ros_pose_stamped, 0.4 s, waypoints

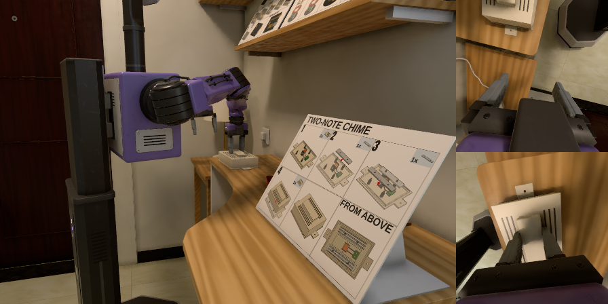R 524 139 58, 1 1 -100, 98 -21 1, 41. L 477 347 122, 4 -18 -98, -97 22 -8, 94. Base. Camera -242 -1010 334, 52 83 -20, 85 -53 1
right_pose: {position: {x: 0.5240, y: 0.1389, z: 0.0577}, orientation: {x: -0.776, y: -0.630, z: -0.008, w: 0.001}}
right_gripper: {position: 0.0414}
left_pose: {position: {x: 0.4770, y: 0.3472, z: 0.1221}, orientation: {x: 0.621, y: -0.779, z: 0.084, w: 0.041}}
left_gripper: {position: 0.0936}
base: {forward: 0.0000, left: 0.0000, turn_left: 0.000}

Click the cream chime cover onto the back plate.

right_pose: {position: {x: 0.5242, y: 0.1392, z: 0.0645}, orientation: {x: -0.775, y: -0.632, z: -0.007, w: 0.001}}
right_gripper: {position: 0.0315}
left_pose: {position: {x: 0.4781, y: 0.3475, z: 0.1221}, orientation: {x: 0.621, y: -0.779, z: 0.084, w: 0.041}}
base: {forward: 0.0000, left: 0.0000, turn_left: 0.001}
